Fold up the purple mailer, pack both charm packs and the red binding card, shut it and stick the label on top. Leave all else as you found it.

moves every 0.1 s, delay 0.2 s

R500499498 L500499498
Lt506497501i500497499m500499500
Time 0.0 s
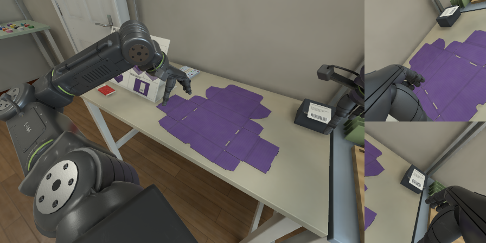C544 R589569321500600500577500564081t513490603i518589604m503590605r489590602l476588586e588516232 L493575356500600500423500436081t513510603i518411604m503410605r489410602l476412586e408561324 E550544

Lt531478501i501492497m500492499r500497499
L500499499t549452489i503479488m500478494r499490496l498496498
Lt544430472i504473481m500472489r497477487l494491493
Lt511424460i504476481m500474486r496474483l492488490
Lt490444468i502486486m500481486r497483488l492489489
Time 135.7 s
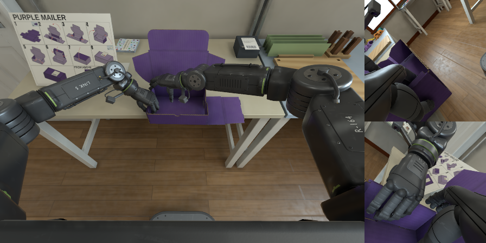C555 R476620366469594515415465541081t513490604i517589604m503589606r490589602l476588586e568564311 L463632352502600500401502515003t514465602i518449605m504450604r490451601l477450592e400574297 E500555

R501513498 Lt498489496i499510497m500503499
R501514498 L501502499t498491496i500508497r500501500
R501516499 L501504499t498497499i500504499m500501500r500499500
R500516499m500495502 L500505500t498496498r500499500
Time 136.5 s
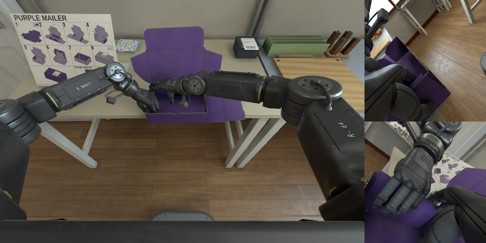C555 R475625367467593517416463539081t513490603i518595602m504598602r490589602l476588586e567571311 L463633352501600500401501515006t512468603i518449605m504450603r490450601l477450592e401575298 E500555

Ri500488505m500483505
Ri500487505m500481505
Ri499486505m500480505 L500503500t501493498
Ri499486504m500480504
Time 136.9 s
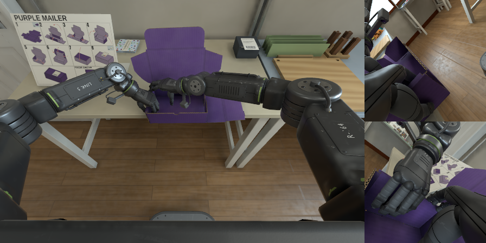C555 R475625367466592517416462539081t513490603i518594602m504596603r490589602l476588586e568571311 L463634353501600500401501515006t512468603i518449605m504450604r490450601l477451592e401575299 E500555

Rm500479504 L500502500t501489496i500506498m500502499
R500509499i500487504m500479504 L500500501t503479490i499511496m500505498r500502500
R500504499i500488504m500479504e494489504 L500499501t505471484i499516494m500507497r500503499
R500500499m500480503 L500498501i499517493
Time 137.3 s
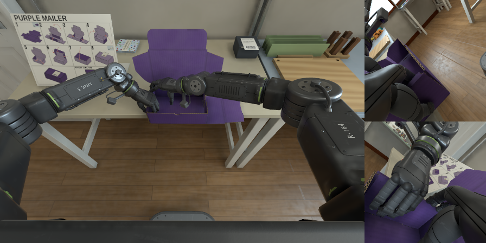C555 R475624367465592518417461539081t513490604i517589604m503593604r490589602l476588586e568571311 L463634353501600500401501515005t512467603i518449605m504450604r490450601l477451592e401575299 E500555

R501495499m500480502 L500498500t503479489i500513495m500506497
R505490498 L502498499501499505500t500493497i500505498m500502499r500501500
R512483497497500496500t500501500i500495501m501490500r500496500l500498501 L504498498502499509500t500501500i500501500m500501500
R530472496495501491500t500506501i500497499m500497498r500491500l500494503 L504497497502499508500t500501500i500501500m501500500r500499500l500499500
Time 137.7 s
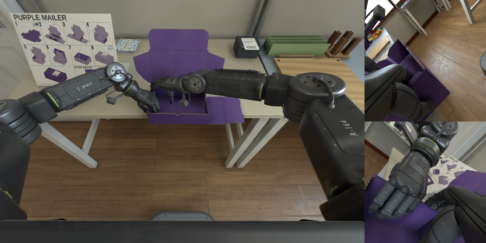C555 R476622366467593516416464539081t513490604i517583606m503585607r490589602l476588586e568566311 L463633352501600499401501515004t513465602i517448605m503449604r489451601l477451592e401575298 E500555

R547462494493502486500t500510501i500495498m500500498r500487500l500492504e527456496 L503492497501499505500m500501500r501500500l500499500
R561462492492503483500t500506501i500501499m500500499l500493503e534454490 L502478498t500499500i500500499m500499500r500499500e501497502
R566469489492503483500t500512501i500501500m500495499r500494500l500494503e537462485 L501463499t500502500i500496500m500496500r500496500l500496500e497483503
R569481485493502486500t500501500i500499500m500498500e540477481 L501452502t500513501i500489500m500489500r500491500l500490500
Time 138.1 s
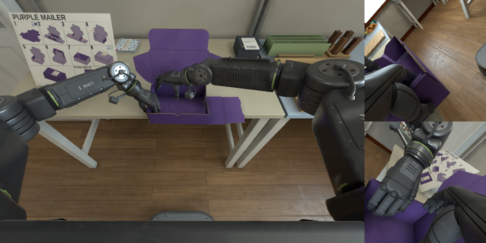C555 R486613365478597511413475542066t513498605i517575606m503576605r490579602l476581589e577553309 L464632351493600501401493514008t512468603i517448605m504449604r490450601l477450592e401572298 E500555

R571492482494502489500t500503500i500498500m500499500e544488476 L504451508500498499500t500508500i500495500m500497500r500496500l500493500
R573501480495502491500t500501499i500498499e545494472 L523466519500490496500t500510501i500494500m500494501r500492501l500492500
R575505478495502492500t500505500m500499500e545498468 L542485528500481494500t500510501i500493500m500491501r500489501l500489500
R575509478495501493500t501519499i500492500m500495499e543501465 L549503529500480494500t500515501i500487501m500485501r500488501l500484500
